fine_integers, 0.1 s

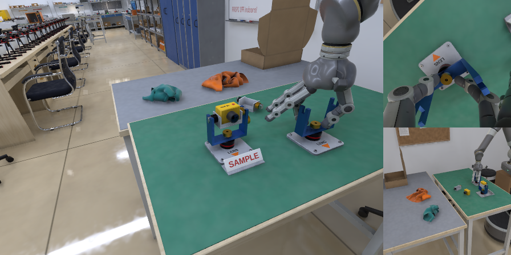R 482 25 66, 0 0 -100, 46 89 0, 31, tips 0 -28 176, 30 125 157, 0 26 178, -30 124 158. Camera 29 431 384, 85 -10 -52, -16 -98 -8
48151,2472,6602,7447,30513,27,3058,0,-2804,17572,3034,12463,15685,0,2584,17757,-3034,12377,15773

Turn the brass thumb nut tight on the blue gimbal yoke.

48128,2483,6594,8366,30328,32,2238,0,-2374,17574,3034,12388,15729,0,2222,17759,-3034,12425,15711
